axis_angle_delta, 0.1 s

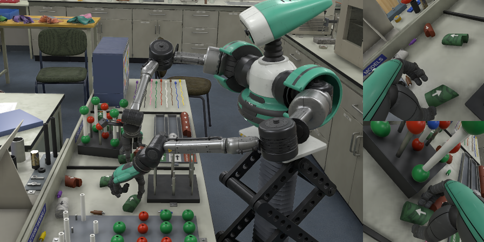R 479 -267 824, 1 0 -100, -33 -94 0, 38, tips 15 20 125, 24 71 125, 6 74 126, -10 40 66, -22 39 60. L 594 56 859, -12 -13 -98, -74 67 0, 50, tips 15 -14 124, 24 -80 125, 6 -79 126, -10 -40 66, -22 -39 60. Base. Camera 1012 1201 1562, -43 -83 -36, -89 45 3

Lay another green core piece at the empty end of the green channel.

right position: 0.0 0.0 -0.5; rotation: 0.75 -0.63 0.22 0.1; gripper: 3.1; thumb: 0.0 0.4 0.0; index: 0.0 -0.3 0.0; middle: 0.0 -0.4 0.0; ring: 0.0 0.0 0.0; little: 0.0 0.0 0.0
left position: 0.0 0.0 0.0; gripper: 5.1; thumb: 0.0 0.0 0.0; index: 0.0 0.0 0.0; middle: 0.0 0.0 0.0; ring: 0.0 0.1 0.0; little: 0.1 0.1 -0.1
base: 0.0 0.0 0.0
